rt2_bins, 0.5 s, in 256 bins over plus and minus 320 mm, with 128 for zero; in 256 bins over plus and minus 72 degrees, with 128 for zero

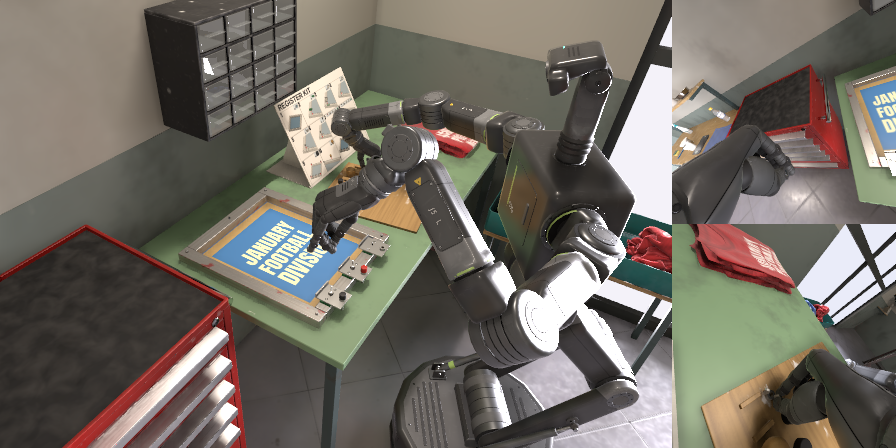R 386 -591 27, 0 0 -100, -99 -17 0, 0, tips 15 37 125, 17 50 125, 6 44 73, -10 40 65, -21 39 58. L 502 254 401, 0 0 -100, -100 0 0, 0, tips 13 -48 121, 21 -45 123, 5 -51 125, -12 -51 122, -28 -88 110. Base. Camera 515 948 975, -1 -79 -61, -100 -2 5

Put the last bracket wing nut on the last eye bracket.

0 128 128 136 128 128 129 255 128 128 128 128 128 128 128 128 126 128 128 126 128 128 127 128 128 128 128 128 128 253 128 128 128 128 128 128 128 128 128 128 128 128 128 128 128 128 128 128
